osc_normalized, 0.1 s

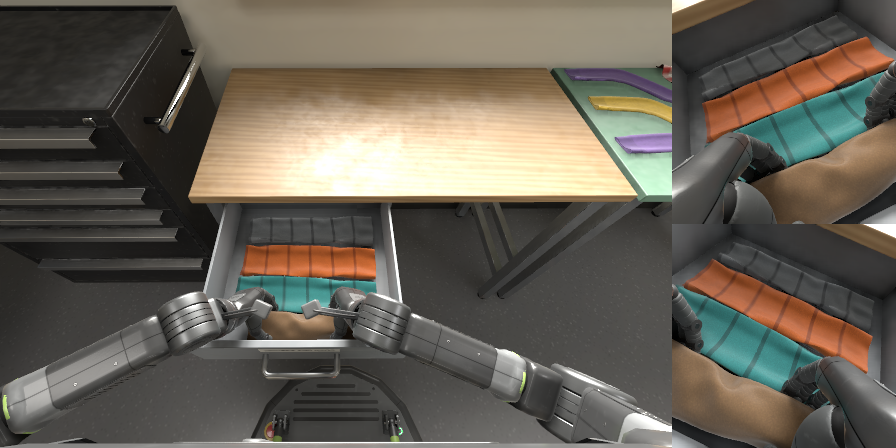R 275 5 675, -26 29 -92, 96 0 -28, 41, tips 15 19 124, 21 76 125, 4 75 125, -13 75 122, -28 78 109. L 274 141 675, -26 -31 -91, -96 0 28, 43, tips 15 -18 124, 21 -76 125, 4 -76 126, -12 -76 121, -28 -78 110. Base. Head 0 52. Camera 105 1 1322, 55 0 -83, 0 -100 0

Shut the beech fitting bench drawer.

[-0.001, 0.002, 0.004, 0.000, 0.000, 0.000, 0.02, -0.001, -0.010, 0.000, 0.000, 0.000, 0.000, 0.000, 0.000, 0.000, 0.000, 0.000, 0.000, 0.000, 0.012, 0.000, -0.002, 0.002, 0.003, 0.000, 0.000, 0.000, 0.01, 0.000, 0.000, 0.000, 0.000, -0.009, 0.000, 0.000, -0.007, 0.000, 0.000, -0.006, 0.000, 0.000, 0.000, 0.000, 0.000, 0.000, 0.000, 0.000, 0.000]
